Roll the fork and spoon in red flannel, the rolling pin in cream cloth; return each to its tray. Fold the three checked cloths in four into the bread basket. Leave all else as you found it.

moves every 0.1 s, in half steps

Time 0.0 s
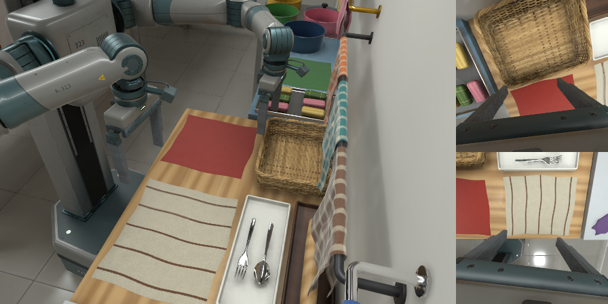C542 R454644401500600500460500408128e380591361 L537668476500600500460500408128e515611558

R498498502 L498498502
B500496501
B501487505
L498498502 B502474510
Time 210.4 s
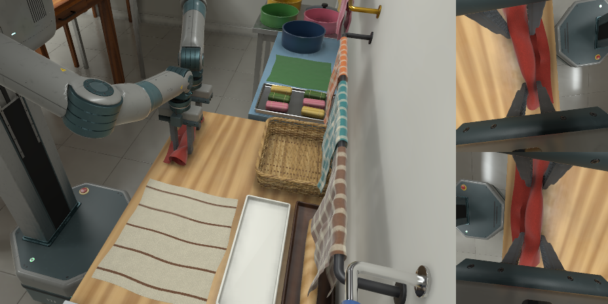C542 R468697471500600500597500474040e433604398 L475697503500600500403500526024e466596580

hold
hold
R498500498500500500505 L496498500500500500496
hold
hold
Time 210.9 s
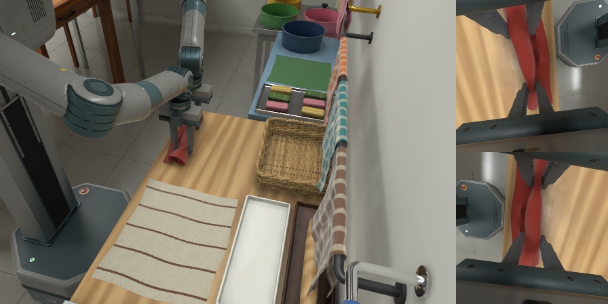C542 R468697471500600500597500474039e433603398 L475697503500600500403500526020e466596581

R498500498
R498500498500500500504 L496500500500500500494
hold
R498500498 L496498500500500500497
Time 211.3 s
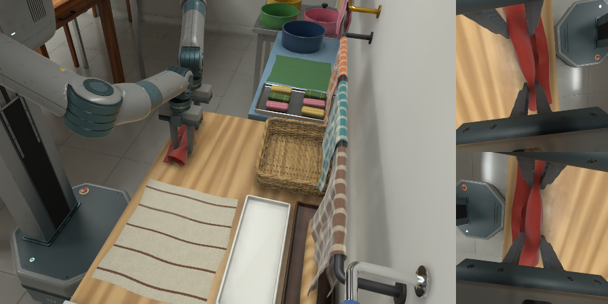C542 R468697471500600500597500474038e433603398 L475697503500600500403500526014e466596581

hold
R498502498500500500504 L496498500502500500495
hold
R498500500500500500494 L496500500500500500496
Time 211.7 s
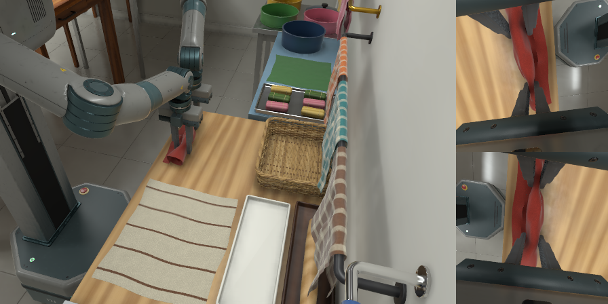C542 R468697471500600500597500474028e433604398 L475697503500600500403500525011e466596580

R498498500
R498498498500500498494 L496500500
hold
R498498498500500498494 L498500498500500498497
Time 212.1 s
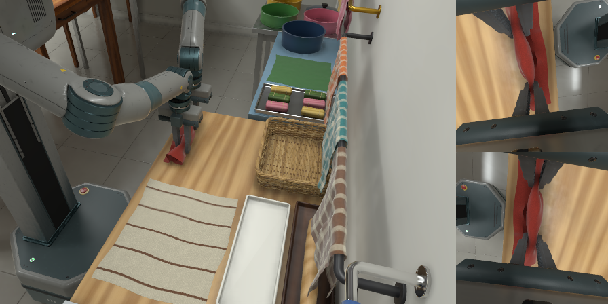C542 R468697471500600500597500475022e433604398 L474697503500600500403500525010e466596581

hold
L496500500502500500497
L498500500500500500504
R500498498500502500494 L498500500
Re504494504 L498500500500500500500
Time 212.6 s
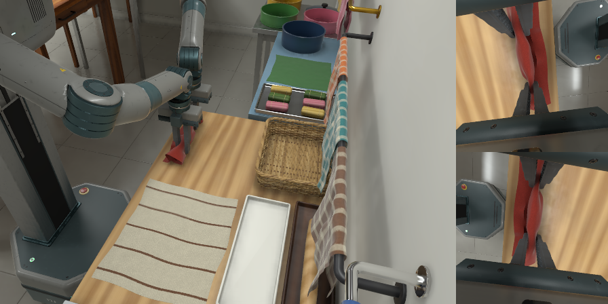C542 R468697471500600500597500475020e433604398 L475697503500600500403500525009e466596581

hold
L496500500
hold
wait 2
R498494500 L496494500
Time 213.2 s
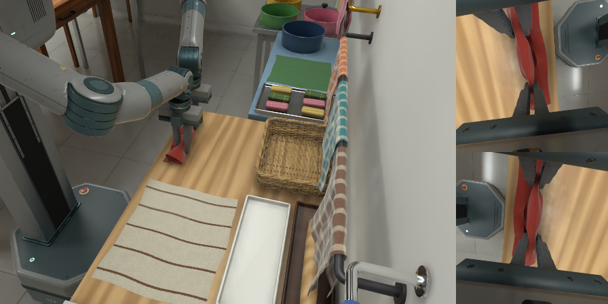C542 R468697471500600500597500475020e433603398 L474697503500600500403500525009e466596581

R498486500 L496488500
R498478500 L498478500
R498470498 L500470498
R500464496 L502462496
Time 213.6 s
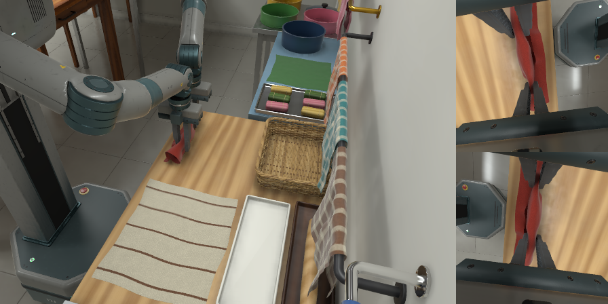C542 R468695471500600500597500475020e433601397 L474695503500600500403500525008e466595581

R505458492 L507456493
R511450487 L515448487
R520442482 L524442482e514466483
R526440476 L530440477e516462477
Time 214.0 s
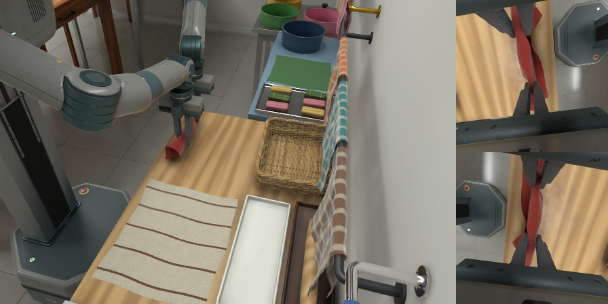C542 R470686469500600500597500474020e434596395 L477687501500600500403500525008e468590581

R531440473 L535442473
R533448469 L537448467
R535454465 L539454463
R540462457 L544462458
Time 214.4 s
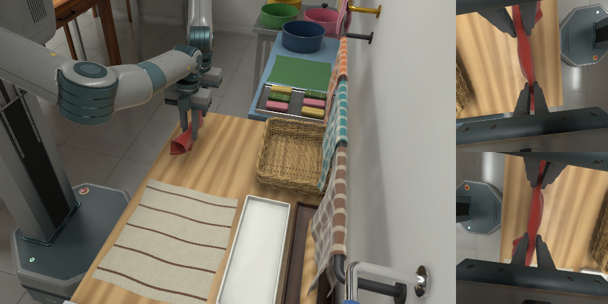C542 R476678465500600501597500474020e435591392 L483679497500600500403500526009e470585576

R542468454 L549466452
R540474453e501478490 L544472454
R534478461 L538478459
R520486474 L522488474
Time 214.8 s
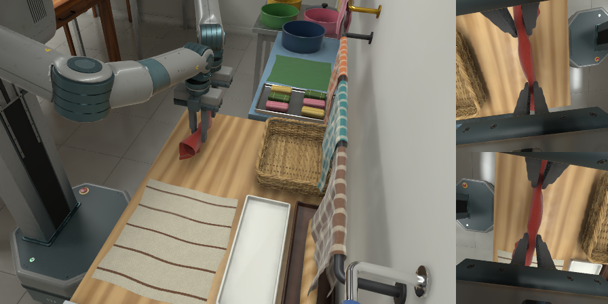C542 R484673457500600501597500474020e434587389 L492673488500600500403500526009e472583568

hold
hold
hold
hold
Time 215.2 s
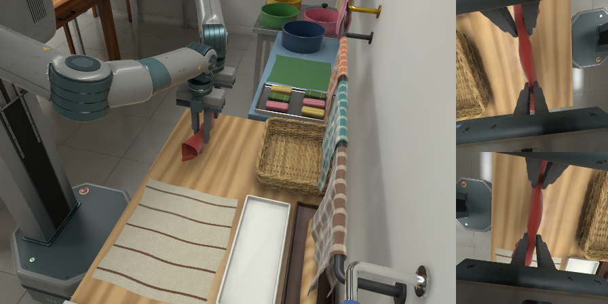C542 R485672455500600500597500474020e434586389 L493672487500600500403500526009e473583567

hold
L498498500
hold
hold
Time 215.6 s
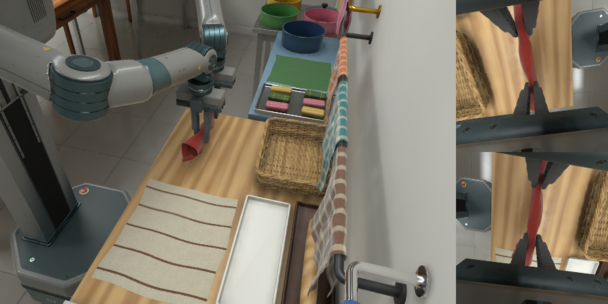C542 R485672455500600500597500474020e434586389 L493673487500600500403500526009e473583567

hold
hold
B500499500
B501498500
B502496500
